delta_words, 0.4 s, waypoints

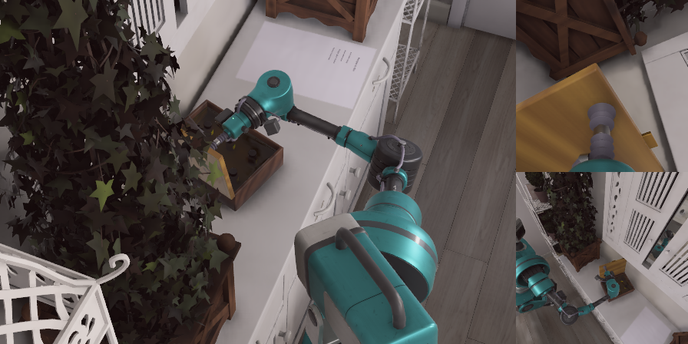R -106 1326 1044, -72 18 -67, -29 -95 6, 0. Camera 1539, -1 80 60, 100 1 0

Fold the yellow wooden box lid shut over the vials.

R right 6 up 1 away 6 tipnear 3 tipleft 2
